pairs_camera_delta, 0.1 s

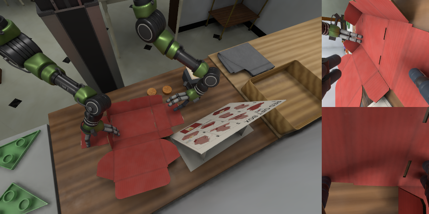R -288 158 719, 8 63 77, 90 -38 21, 126, tips 0 -75 146, 12 75 146, -12 74 147. L 64 -5 756, -86 49 16, 34 30 89, 99, tips 0 59 146, 12 -57 147, -12 -57 146. Base. Camera 736, 3 -47 -88

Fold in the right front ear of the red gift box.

R: position x=-2 y=+7 z=+14 rotation rx=+0.0 ry=+0.0 rz=+0.5 grip=-8 thumb thumb_x=+0 thumb_y=+25 thumb_z=+7 index index_x=+0 index_y=-45 index_z=+7 middle middle_x=+0 middle_y=-1 middle_z=+0 | L: position x=-1 y=-8 z=-20 rotation rx=+0.4 ry=+1.2 rz=-0.6 grip=+26 thumb thumb_x=+0 thumb_y=+15 thumb_z=+0 index index_x=+0 index_y=-16 index_z=+0 middle middle_x=+0 middle_y=-15 middle_z=+0 | base forward=+0 left=+0 turn_left=+0.0
